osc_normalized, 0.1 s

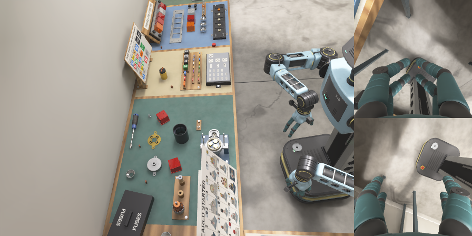R 289 65 870, -1 0 -100, -93 -37 1, 112, tips 19 -66 131, 19 66 131, -19 66 131, -19 -66 131. L 403 375 869, 0 -1 -100, 47 -88 1, 9, tips 19 12 131, 19 -13 131, -19 -13 131, -19 13 131. Base. Camera 779 821 2124, 7 -60 -80, -98 9 -16

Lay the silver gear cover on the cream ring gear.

[-0.007, -0.044, -0.063, -0.001, 0.002, 0.042, -0.88, 0.000, 0.064, 0.003, 0.000, -0.051, 0.002, 0.000, -0.063, 0.000, 0.000, 0.060, -0.001, -0.005, -0.061, -0.046, -0.086, -0.026, -0.014, 0.64, 0.000, 0.062, 0.000, 0.000, -0.057, 0.000, 0.000, -0.057, 0.002, 0.000, 0.056, 0.000, 0.000, 0.000, 0.000]
